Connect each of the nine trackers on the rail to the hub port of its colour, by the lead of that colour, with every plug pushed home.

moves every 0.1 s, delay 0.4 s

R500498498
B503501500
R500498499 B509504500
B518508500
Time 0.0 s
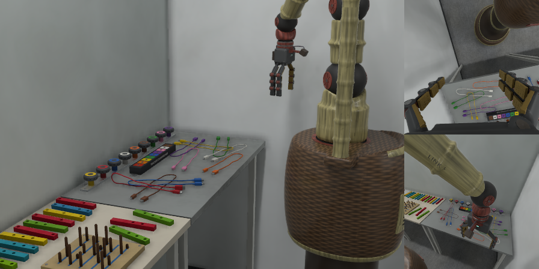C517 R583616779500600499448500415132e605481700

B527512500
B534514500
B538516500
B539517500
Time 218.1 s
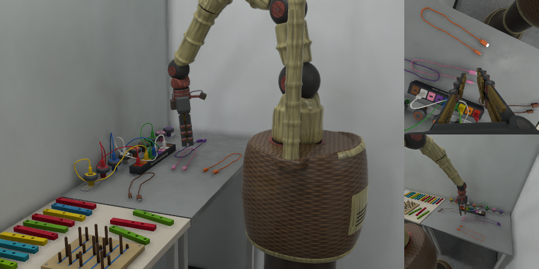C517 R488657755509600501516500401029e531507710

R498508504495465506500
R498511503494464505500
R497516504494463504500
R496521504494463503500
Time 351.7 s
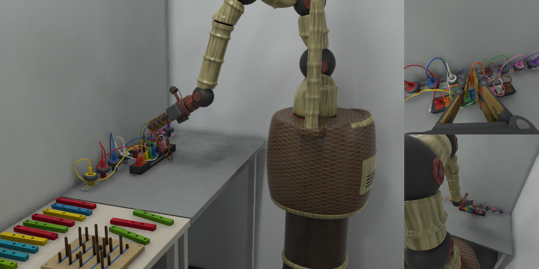C517 R452649778425548545552500585011e541517745

R500514502
R502506502
hold
R501499501
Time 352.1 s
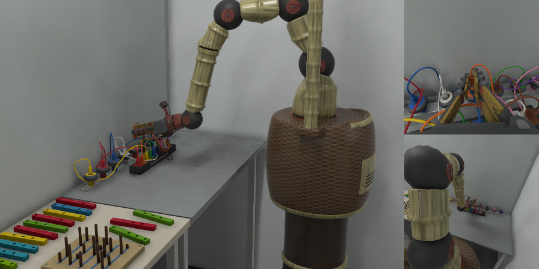C517 R436659786418531547550500587011e528538750

hold
hold
R501501500500500499500
R501503500501500499500
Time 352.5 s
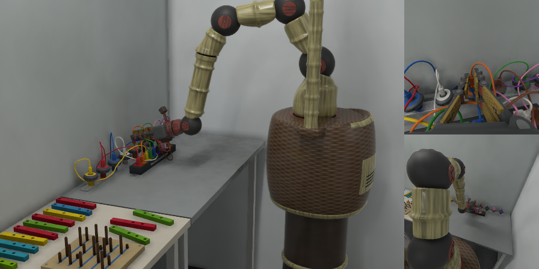C517 R435663787417531547550500587011e527542750

R501504500
R502503500
R502503500
R502502500500500500508
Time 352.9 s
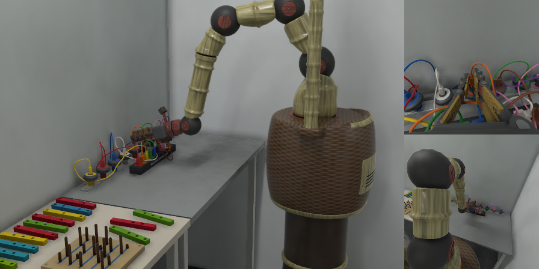C517 R435664787418531547550499587011e526542750

hold
R502501500
R504501500
R505501499
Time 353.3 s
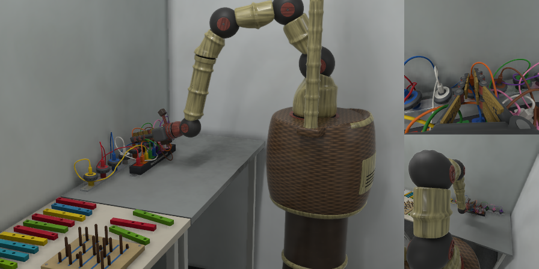C517 R435665787418531548550499587011e526544750

R506500498
R506501498
hold
hold
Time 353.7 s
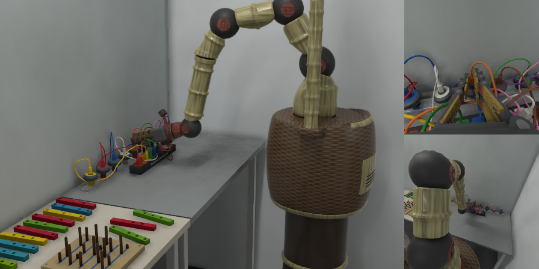C517 R435666786418531548550498587011e525544750

R503501500499500499490
hold
Re504505498
hold
